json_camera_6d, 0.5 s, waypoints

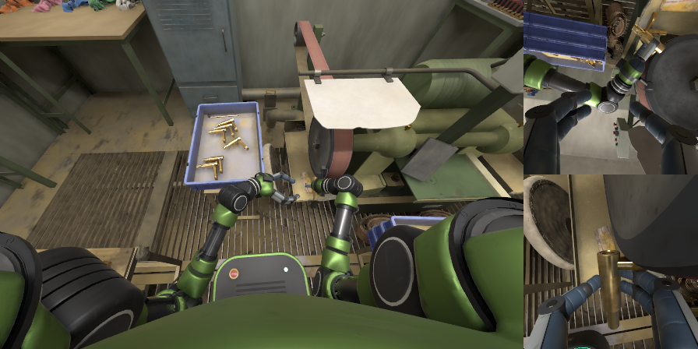R 270 53 876, 7 4 100, 100 -1 -7, 19, tips 0 -19 145, 12 17 146, -12 17 146. L 118 55 659, 94 17 30, -3 -83 56, 51, tips 0 35 145, 12 -34 147, -12 -34 147. Base. Head -4 58. Camera 1284, 0 -53 -85
{"right": {"position": [0.270, 0.053, 0.876], "rotation": [-0.004, -0.999, 0.037, 0.998, -0.006, -0.070], "gripper": 0.019, "thumb": [0.000, -0.019, 0.145], "index": [0.012, 0.017, 0.146], "middle": [-0.012, 0.017, 0.146]}, "left": {"position": [0.118, 0.055, 0.659], "rotation": [-0.344, 0.534, 0.772, -0.033, -0.829, 0.558], "gripper": 0.051, "thumb": [0.000, 0.035, 0.145], "index": [0.012, -0.034, 0.147], "middle": [-0.012, -0.034, 0.147]}, "base": [0.000, 0.000, 0.000], "head": [-0.070, 1.012]}

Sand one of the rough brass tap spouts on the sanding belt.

{"right": {"position": [0.270, 0.050, 0.874], "rotation": [-0.013, -1.000, 0.027, 0.997, -0.015, -0.080], "gripper": 0.004, "thumb": [0.000, 0.010, 0.130], "index": [0.012, -0.011, 0.132], "middle": [-0.012, -0.007, 0.134]}, "left": {"position": [0.117, 0.055, 0.658], "rotation": [-0.339, 0.539, 0.771, -0.042, -0.827, 0.560], "gripper": 0.052, "thumb": [0.000, 0.034, 0.145], "index": [0.012, -0.034, 0.146], "middle": [-0.012, -0.034, 0.146]}, "base": [0.000, 0.000, 0.001], "head": [-0.086, 1.008]}
